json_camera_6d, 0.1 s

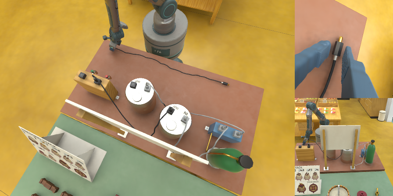R -269 -422 1188, -30 -4 95, 37 -93 8, 29. Base. Camera 980, -9 -33 -94
{"arm": {"position": [-0.269, -0.422, 1.188], "rotation": [-0.882, -0.373, -0.288, 0.366, -0.927, 0.078], "gripper": 0.029}, "base": [0.000, 0.000, 0.000]}

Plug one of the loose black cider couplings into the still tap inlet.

{"arm": {"position": [-0.271, -0.420, 1.199], "rotation": [-0.879, -0.376, -0.291, 0.367, -0.926, 0.087], "gripper": 0.025}, "base": [0.000, 0.000, 0.000]}
